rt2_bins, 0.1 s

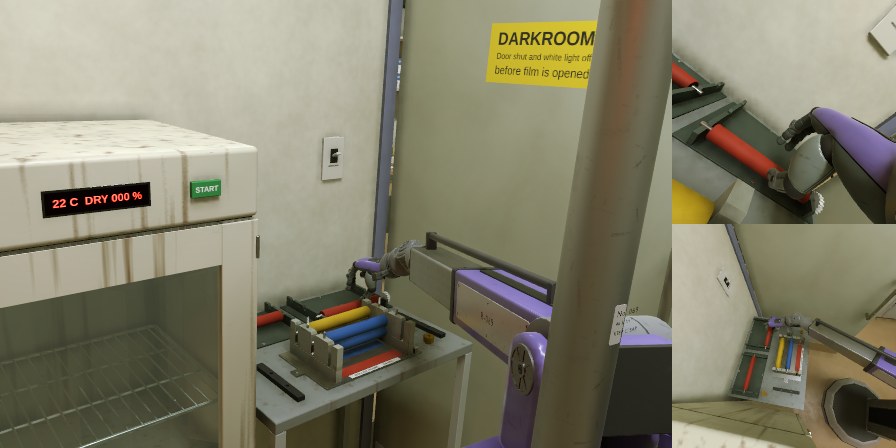R 920 -217 69, 36 7 -93, 92 17 36, 36, tips 15 22 122, 24 73 123, 6 73 123, -9 31 78, -18 32 70. Base. Camera -314 550 652, 84 -47 -26, -48 -88 5

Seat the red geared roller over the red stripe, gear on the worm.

0 130 128 123 128 128 128 156 128 128 128 128 128 128 128 128 128 128 128 128 128 128 128 128 128 128
